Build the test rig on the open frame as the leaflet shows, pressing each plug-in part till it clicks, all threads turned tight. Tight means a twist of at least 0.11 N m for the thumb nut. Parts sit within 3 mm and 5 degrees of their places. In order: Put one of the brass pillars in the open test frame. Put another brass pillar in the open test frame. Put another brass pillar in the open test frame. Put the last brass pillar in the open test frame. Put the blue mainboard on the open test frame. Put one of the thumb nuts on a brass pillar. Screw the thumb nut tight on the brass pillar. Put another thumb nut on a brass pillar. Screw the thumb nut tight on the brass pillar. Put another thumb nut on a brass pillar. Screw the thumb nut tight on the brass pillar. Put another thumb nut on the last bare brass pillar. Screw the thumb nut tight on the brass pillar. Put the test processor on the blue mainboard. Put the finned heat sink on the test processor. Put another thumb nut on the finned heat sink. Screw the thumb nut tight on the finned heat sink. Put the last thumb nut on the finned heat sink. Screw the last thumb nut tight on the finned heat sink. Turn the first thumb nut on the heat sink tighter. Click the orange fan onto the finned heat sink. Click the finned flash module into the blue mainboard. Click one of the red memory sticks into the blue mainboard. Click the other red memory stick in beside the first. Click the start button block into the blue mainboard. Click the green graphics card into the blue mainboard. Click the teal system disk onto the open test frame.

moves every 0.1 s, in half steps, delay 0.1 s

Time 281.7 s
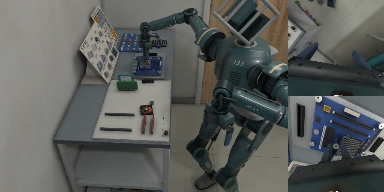C537 R489744674500600499547499412026e562672673 L558701446499600500550500413110e627668422

R500500500500404500500
R500500500500382500500e504510502
R500500500500378500500
R500500500500378500500
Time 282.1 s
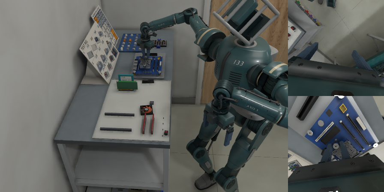C537 R489744674500600499587500451026e562672673 L558701446499600500550500413110e627667422

R500500500500376500500e500502500
R500500500500376500500
R500500500500378500500e504510502
R500500500500378500500
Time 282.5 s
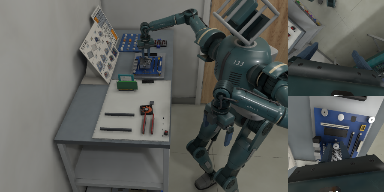C537 R489744674499600499592501538026e562673673 L558701446499600500550500413110e627668422

R500500500500378500500
R500500500502376500500e502502500
R500500498500378500500
R500500500500378500500
